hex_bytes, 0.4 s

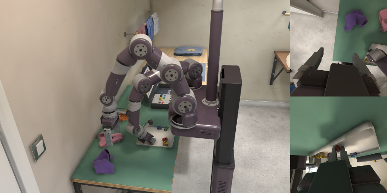R -12 1017 1318, 47 76 45, -69 0 72, 15. L -197 750 1012, 0 100 0, 24 0 97, 94. Base. Camera 1040, -3 47 88, 100 6 0

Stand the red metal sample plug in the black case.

799801787800800800E7A800800800800800800000800800800
